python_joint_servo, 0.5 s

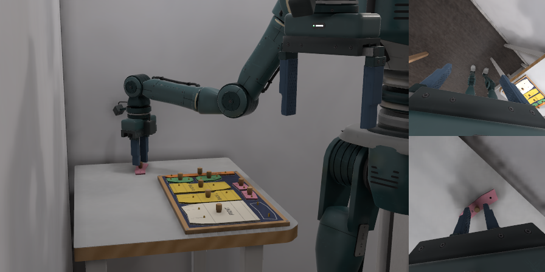R joints 12 26 68 68 -2 -97 -2, 216 -665 30, 0 0 -100, -93 -37 0, 30. L joints 109 33 -113 87 -73 79 -131, 517 169 307, 0 0 -100, 0 -100 0, 110. Torso joints 508. Base. Camera 1091 579 423, -65 -73 -21, -74 67 0
right.servo_j([0.215, 0.459, 1.181, 1.189, -0.036, -1.696, -0.030])
right.gripper.move(0.030)
left.servo_j([1.907, 0.568, -1.972, 1.510, -1.271, 1.381, -2.284])
left.gripper.move(0.110)
torso.move(0.508)
base.move(0.000, 0.000, 0.000)

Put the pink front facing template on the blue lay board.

right.servo_j([0.214, 0.459, 1.181, 1.166, -0.036, -1.672, -0.030])
right.gripper.move(0.000)
